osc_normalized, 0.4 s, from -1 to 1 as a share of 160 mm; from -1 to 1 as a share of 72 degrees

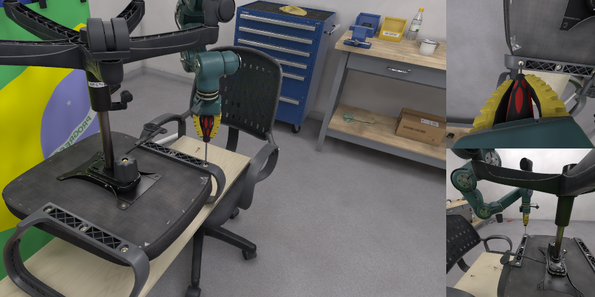R 113 -161 887, 0 7 -100, -93 -37 -2, 15. Base. Camera 529 -955 1425, -34 76 -55, 89 45 7

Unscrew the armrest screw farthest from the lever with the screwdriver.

[0.000, -0.003, 0.048, 0.003, 0.003, -0.364, 0.92, 0.000, 0.000, 0.000]
